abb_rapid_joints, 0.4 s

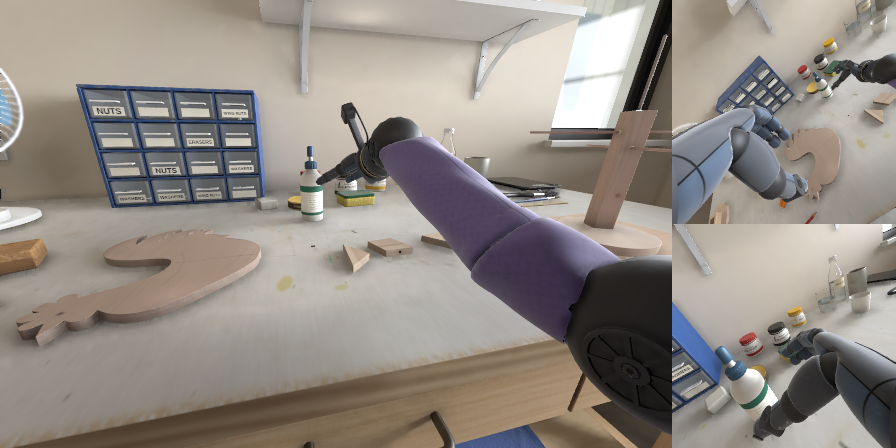R joints 54 -5 -7 68 -7 -48 81, 775 -137 104, 64 61 -47, 68 -73 -1, 82, tips 17 -9 105, 26 89 107, 7 89 107. L joints 113 26 -62 105 75 -112 72, 478 103 332, -1 0 -100, -100 0 1, 52, tips 17 -6 106, 26 -74 107, 7 -74 107. Torso joints 303. Camera 253 -20 185, 92 -20 -33, -22 -98 0
T_ROB_R: MoveAbsJ [54.3,-5.2,-7.4,67.9,-6.6,-47.7,81.0], vmax, fine, tool0;
T_ROB_R: g_MoveTo 82.5;
T_ROB_R: Set_thumb [16.6,-9.0,104.7];
T_ROB_R: Set_index [26.3,89.0,106.6];
T_ROB_R: Set_middle [7.2,89.0,106.6];
T_ROB_L: MoveAbsJ [112.7,25.8,-62.0,105.5,75.0,-112.0,72.0], vmax, fine, tool0;
T_ROB_L: g_MoveTo 52.3;
T_ROB_L: Set_thumb [16.8,-6.4,105.7];
T_ROB_L: Set_index [26.3,-74.3,106.6];
T_ROB_L: Set_middle [7.2,-74.3,106.6];
Set_torso [303.2];

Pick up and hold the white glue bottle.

T_ROB_R: MoveAbsJ [53.9,-9.3,-1.3,71.4,-8.7,-49.3,74.7], vmax, fine, tool0;
T_ROB_R: Set_thumb [16.7,-9.1,104.5];
T_ROB_R: Set_index [26.3,89.2,106.5];
T_ROB_R: Set_middle [7.2,89.2,106.5];
T_ROB_L: MoveAbsJ [112.7,24.6,-58.6,106.1,74.4,-115.2,72.2], vmax, fine, tool0;
T_ROB_L: g_MoveTo 52.7;
T_ROB_L: Set_thumb [17.0,-6.1,105.8];
T_ROB_L: Set_index [26.3,-74.0,106.7];
T_ROB_L: Set_middle [7.2,-74.0,106.7];
Set_torso [286.3];
